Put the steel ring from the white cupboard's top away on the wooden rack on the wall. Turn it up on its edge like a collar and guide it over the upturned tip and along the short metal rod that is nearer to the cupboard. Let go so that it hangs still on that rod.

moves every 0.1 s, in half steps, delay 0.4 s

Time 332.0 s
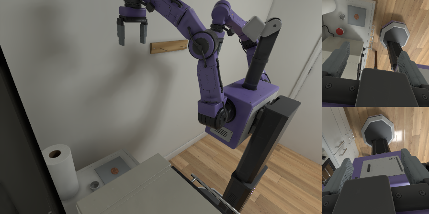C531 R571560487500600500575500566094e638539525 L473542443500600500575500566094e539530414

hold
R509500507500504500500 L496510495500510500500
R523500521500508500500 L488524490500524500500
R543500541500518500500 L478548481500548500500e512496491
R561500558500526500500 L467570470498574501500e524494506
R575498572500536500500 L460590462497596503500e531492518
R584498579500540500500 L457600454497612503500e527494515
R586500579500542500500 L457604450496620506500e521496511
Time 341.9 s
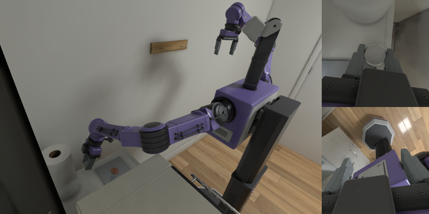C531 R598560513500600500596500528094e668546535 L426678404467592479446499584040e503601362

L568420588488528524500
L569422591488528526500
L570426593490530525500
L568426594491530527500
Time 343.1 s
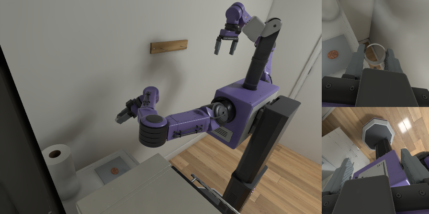C531 R598560513500600500596500528094e668546535 L458638449423563494492500600040e499589369

L569430598506534532500
L571430597508534531500
L572430599508534531500e508446583
L574428600510534531500
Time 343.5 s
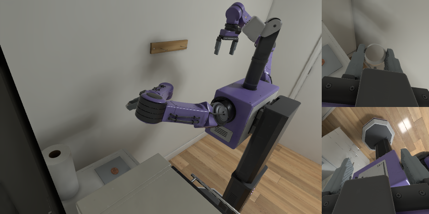C531 R598560513500600500596500528094e668546535 L469627463413549507508500600040e497579379

L575428602510534531500
L575428602511534530500
L575426602513534529500
L577426601515534528500e529464570
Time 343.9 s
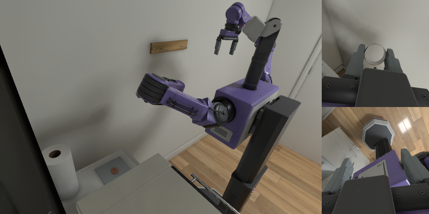C531 R598560513500600500596500528094e668546535 L480615480409532526527500596040e497567393

L578424599516532526500e527472567
L578424599516530524500e529476564
L577424597516530524500e530478561
L577424597517528521500e532482561
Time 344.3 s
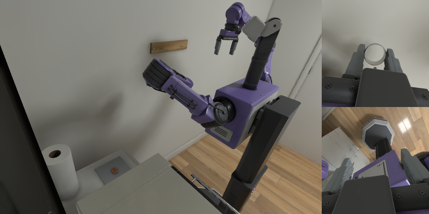C531 R598560513500600500596500528094e668546535 L493603497412514545545500589040e501558407

L577424597516528520500e532486556
L575422596515526518500e531490554
L571424591515524516500e530492551
L565428580514520514500e529494547
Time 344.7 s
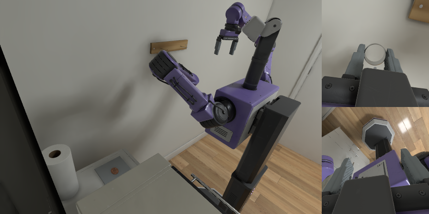C531 R598560513500600500596500528094e668546535 L508589516421496562562500579040e507553421

L552440564511516511500e522498536
L539454547507512508500
L521472528
hold
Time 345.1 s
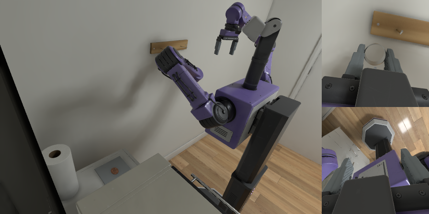C531 R598560513500600500596500528094e668546535 L518578530430484570571500571040e511551428

L501496504
hold
hold
hold
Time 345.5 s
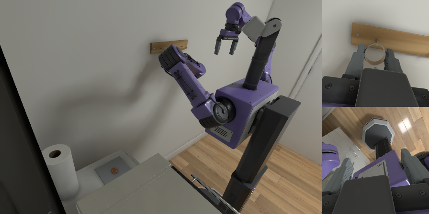C531 R598560513500600500596500528094e668546535 L525571537436478573575500566040e515551434

L490498514506500504500
L481496529509500507500
L468496544515500511500
L460498554516500513500
L456502558515500511500e498532539
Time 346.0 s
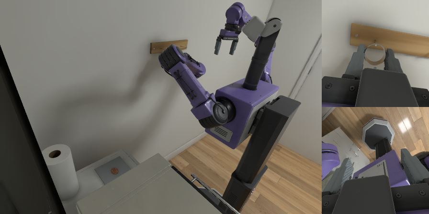C531 R598560513500600500596500528094e668546535 L525570538436478573575500566040e515551434

L455502556510500509500e494536534
L456508549507500506500
L463512542
L475516529
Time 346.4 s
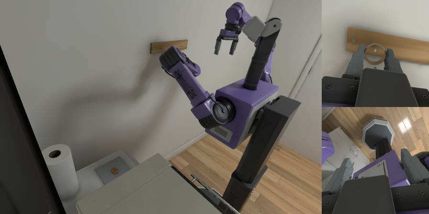C531 R598560513500600500596500528094e668546535 L519570546437467571575500566040e516554440

L485518516
L494518507
L498516501
L500512500
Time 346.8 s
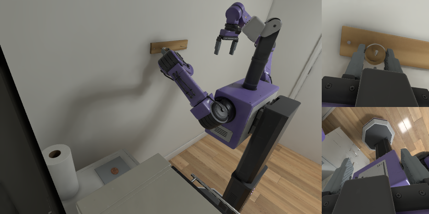C531 R598560513500600500596500528094e668546535 L513571553438463569575499566040e515559444

hold
L500506500
hold
hold
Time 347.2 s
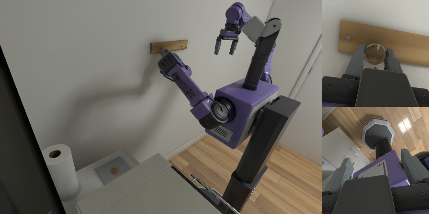C531 R598560513500600500596500528094e668546535 L511574555438463570575500566040e515561446

L498500501500500500500
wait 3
L500500500500500500528
hold
hold
L500500500
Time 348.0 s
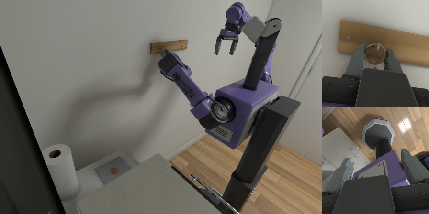C531 R598560513500600500596500528094e668546535 L511574555439463570575500566040e515561446

L504502494
L516504481497500499500
L534506461
L556506438
L568506421e519458478
